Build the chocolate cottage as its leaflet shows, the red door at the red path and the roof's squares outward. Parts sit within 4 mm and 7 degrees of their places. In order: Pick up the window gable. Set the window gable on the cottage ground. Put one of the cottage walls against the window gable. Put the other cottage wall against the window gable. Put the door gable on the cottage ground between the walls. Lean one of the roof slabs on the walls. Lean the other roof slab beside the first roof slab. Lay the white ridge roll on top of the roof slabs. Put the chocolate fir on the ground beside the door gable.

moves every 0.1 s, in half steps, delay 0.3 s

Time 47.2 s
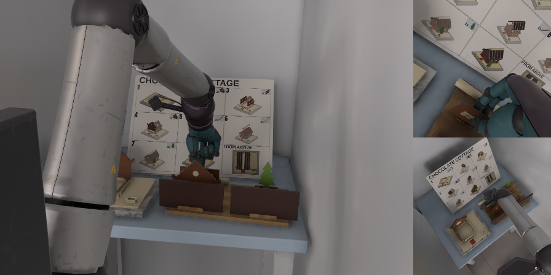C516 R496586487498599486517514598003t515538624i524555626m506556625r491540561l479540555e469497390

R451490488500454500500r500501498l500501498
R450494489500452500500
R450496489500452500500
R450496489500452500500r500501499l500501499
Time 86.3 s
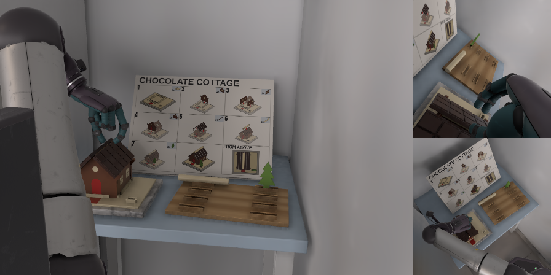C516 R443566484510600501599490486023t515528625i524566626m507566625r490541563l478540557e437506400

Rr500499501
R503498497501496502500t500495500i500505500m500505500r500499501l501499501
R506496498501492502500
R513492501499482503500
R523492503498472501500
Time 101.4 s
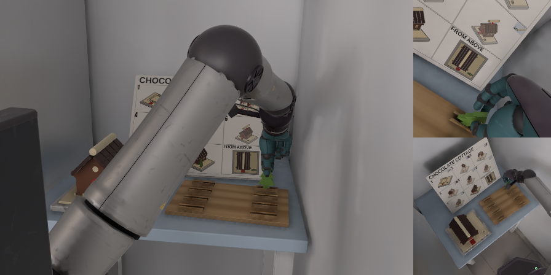C516 R541589491501600500519500598012t515534625i524561625m506561625r490540566l479539559e507511385

Rt500505500i500496500m500495500
Rt500500499i500496500m500500499
Rt500505499i500499500m500498499
R497496499t501511496i499498498m499496497r500500498l500500499
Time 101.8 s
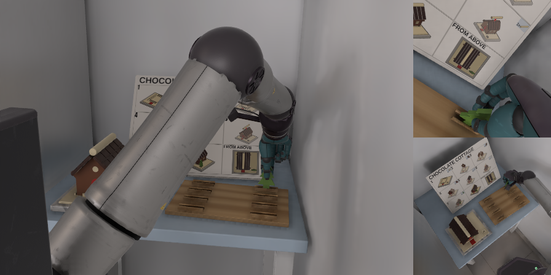C516 R541590491501600500519500598006t515536625i524558625m506557626r490540566l479539559e507511385

R497490497t502517494i498496498m499492497r500500497l501500497
R482482493t502517493i498494497m499491496
R461476484500498500500t501516494i499492497r500500497
R431474475t501515495i499492497r500500497l501500498
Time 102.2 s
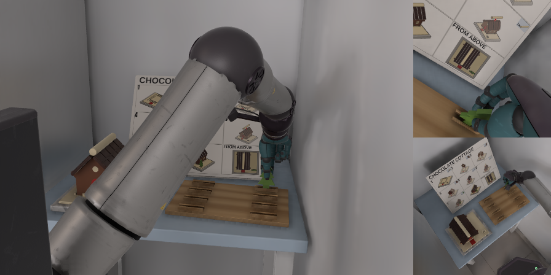C516 R541589491501600500519500598004t515538624i524557625m506556625r490540564l479539558e507511385

R400476465500496500500l500500498
R380480460r500500497l500500498
R367482455500496500500l500500498
R365482454500496500500r500501497l500501498
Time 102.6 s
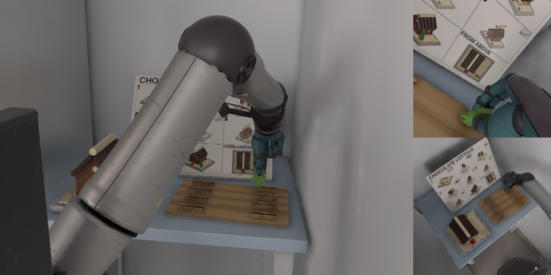C516 R532586488501600500518500598003t515538624i524557625m506556625r490540561l479539555e502505381

R366482453
R366482453498496501500
R366482453r500501498l500501498
R366482453498496501500
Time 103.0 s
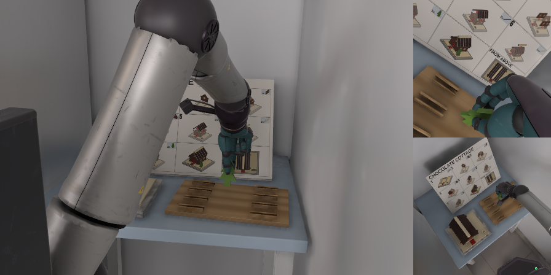C516 R513583482501600501516499599003t515538624i524557625m506556625r490540558l479540553e492498376

R366482453
R366486453501496502500r499502499l500501499
R366494453501496502500
R374504454
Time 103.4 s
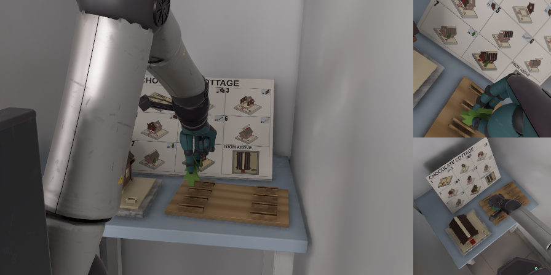C516 R488580474501600500514500599003t515538624i524557625m506556625r490541556l478541551e474491367

R386512458498496501500
R412518468
R443518479
R469514489
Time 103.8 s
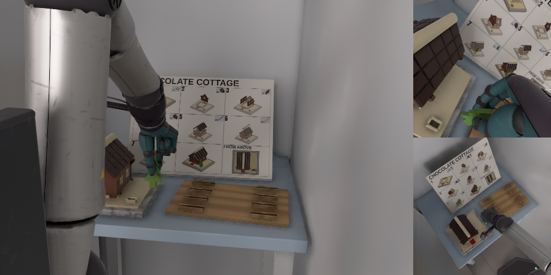C516 R469580467501600500513499599003t515538624i524557625m506556625r490543556l478542550e466489361

R487508495
hold
hold
hold
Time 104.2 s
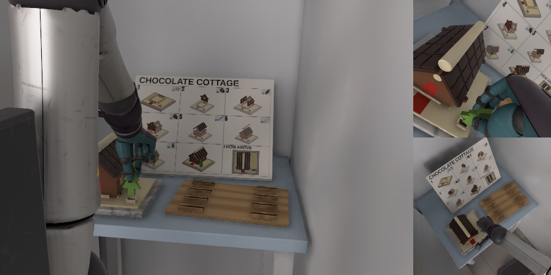C516 R459583464501600500511500599003t515538624i524557625m506556625r490543556l478542550e463489359

hold
hold
R504500498
hold
Rt500515494
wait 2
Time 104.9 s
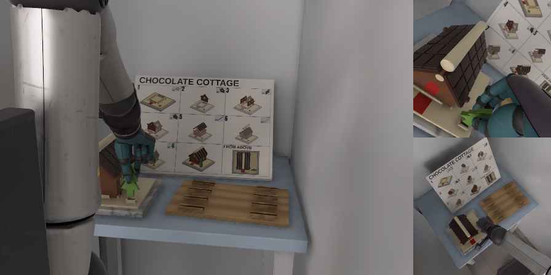C516 R459583464501600500511500599003t515538624i524557625m506556625r490543556l478542550e463489359

R501500497502496499500
R503502497504492498500
R502504495504488498500
R502508495506486498500
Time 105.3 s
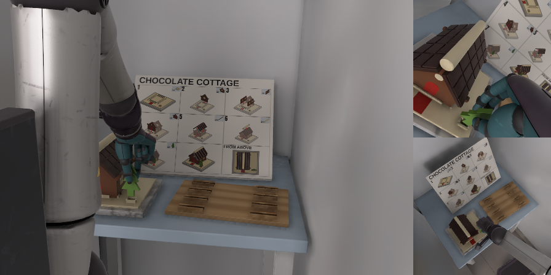C516 R459583464501600500511500599003t515538624i524557625m506556625r490543556l478542550e463489359

R502514495504488498500
R501518497
R501518497
R502514499
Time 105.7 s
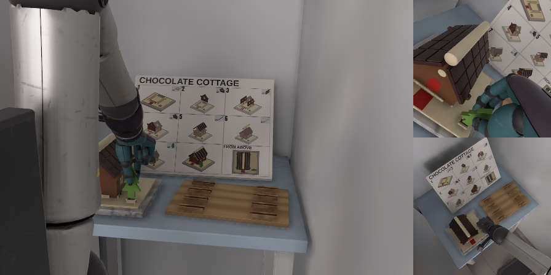C516 R459585464502600502504498600003t515538624i524557625m506556625r490543556l478542550e463489359

hold
hold
hold
Rt500511496i499494498m500494497
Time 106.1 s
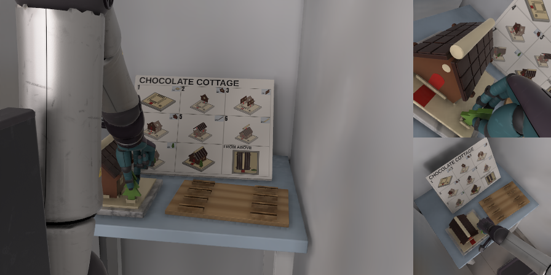C516 R459587464502600503503497600003t515538624i524557625m506556625r490543556l478542550e464489360

R501498497t500504499i500498499m500498499
Rt500499500i500501500m500501500
Rt500497500i500504500m500503500
Rt500495500i500505500m500505500
Rt500491500i500509500m500510500r500498504l501498504
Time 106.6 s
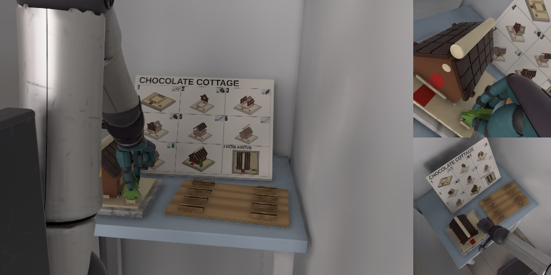C516 R459587464502600503503497600004t515537624i524557625m506556625r490543556l478542550e464489360

Rt500493500i500505501m500507500r500499504l500499503
Rr500498507l501498506
Rl500499502
R500490500r500500504l501498503
